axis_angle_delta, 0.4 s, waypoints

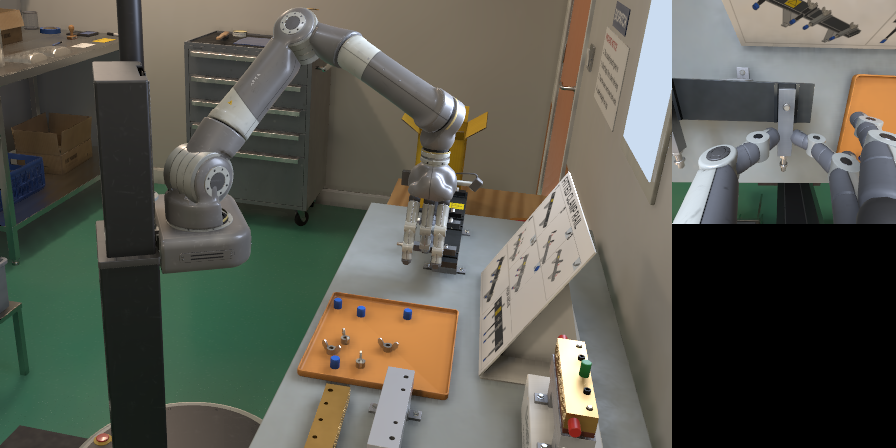R 516 -224 100, 0 -3 -100, -51 -86 3, 13, tips 0 -18 175, 30 95 177, 0 19 177, -30 95 176. Base. Camera -148 -1534 730, 30 87 -38, 95 -31 5

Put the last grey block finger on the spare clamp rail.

position: 0.0 0.0 -0.2; rotation: 0.83 0.52 -0.21 0.4; gripper: 1.6; thumb: 0.0 -0.2 0.0; index: 0.0 0.0 0.0; middle: 0.0 0.2 0.0; ring: 0.0 0.0 0.0
base: 0.1 0.0 0.0
